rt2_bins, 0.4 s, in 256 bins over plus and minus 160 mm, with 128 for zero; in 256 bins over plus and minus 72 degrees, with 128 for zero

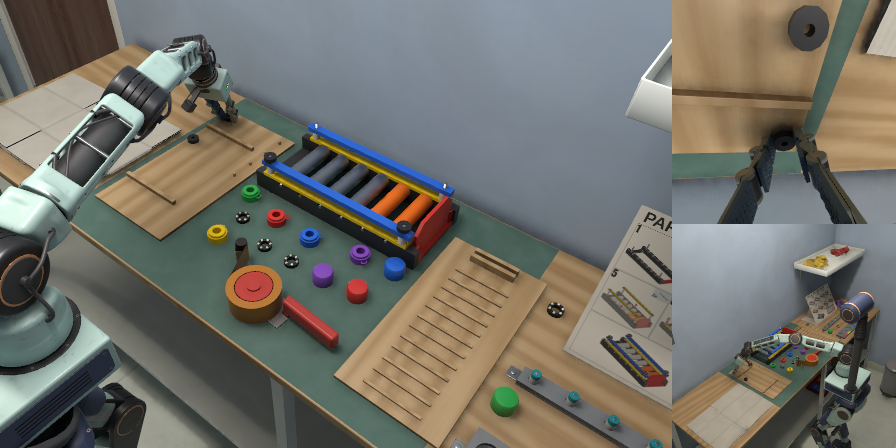R 773 352 34, 43 18 -89, -37 93 0, 27. Base. Camera -102 -668 924, 57 42 -70, 61 -79 2

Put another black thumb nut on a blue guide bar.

0 128 127 134 128 128 128 255 128 128 128
